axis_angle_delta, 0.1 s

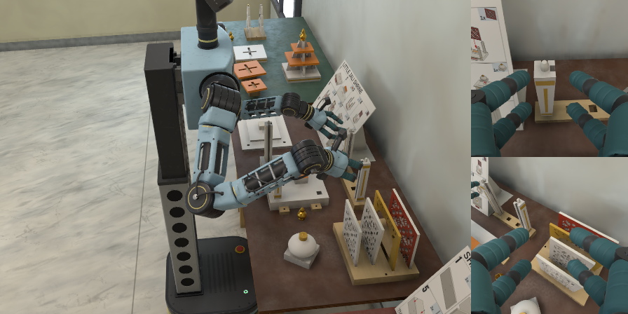R 411 -384 367, 67 47 -57, 58 -82 0, 38, tips 19 -27 131, 19 27 131, -19 27 131, -19 -27 131. L 515 28 198, 84 -4 -55, -5 -100 0, 36, tips 19 26 131, 19 -26 131, -19 -27 131, -19 27 131. Base. Camera 24 -1365 1198, 6 79 -62, 99 -10 -3

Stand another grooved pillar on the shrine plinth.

right position: 0.0 0.0 0.0; gripper: 3.8; index: 0.0 0.0 0.0; middle: 0.0 -0.1 0.0; ring: 0.0 0.0 0.0
left position: 0.6 0.4 -0.3; rotation: 0.11 -0.05 0.99 2.3; gripper: 3.7; thumb: 0.0 0.0 0.1; index: 0.0 -0.1 0.0; middle: 0.0 0.0 0.0; ring: 0.0 0.0 0.0
base: 0.0 0.0 0.0
